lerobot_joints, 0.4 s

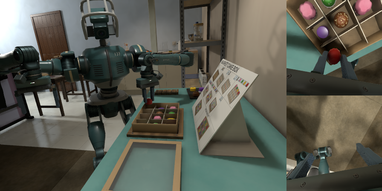R joints 120 71 -107 112 -77 96 -139, 397 -338 163, 0 0 -100, -1 -100 0, 110. L joints 84 46 -81 126 90 -96 90, 351 148 85, -1 -1 -100, 18 -98 1, 34. Torso joints 264. Base. Camera 1153 -169 373, -90 32 -29, 36 93 -9
{"right_j1.pos": 119.8, "right_j2.pos": 70.8, "right_j3.pos": -107.5, "right_j4.pos": 111.8, "right_j5.pos": -77.2, "right_j6.pos": 96.4, "right_j7.pos": -139.3, "right_grip.pos": 100, "left_j1.pos": 84.3, "left_j2.pos": 46.2, "left_j3.pos": -80.6, "left_j4.pos": 125.9, "left_j5.pos": 90.4, "left_j6.pos": -96.2, "left_j7.pos": 89.7, "left_grip.pos": 31, "t1.pos": 263.5, "forward.pos": 0.0, "left.pos": 0.0, "turn_left.pos": 0.0}

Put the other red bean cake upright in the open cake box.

{"right_j1.pos": 119.8, "right_j2.pos": 70.8, "right_j3.pos": -107.5, "right_j4.pos": 111.8, "right_j5.pos": -77.2, "right_j6.pos": 96.4, "right_j7.pos": -139.3, "right_grip.pos": 100, "left_j1.pos": 82.0, "left_j2.pos": 46.5, "left_j3.pos": -82.1, "left_j4.pos": 125.7, "left_j5.pos": 87.3, "left_j6.pos": -94.5, "left_j7.pos": 88.9, "left_grip.pos": 30, "t1.pos": 263.5, "forward.pos": 0.1, "left.pos": -0.2, "turn_left.pos": 0.0}
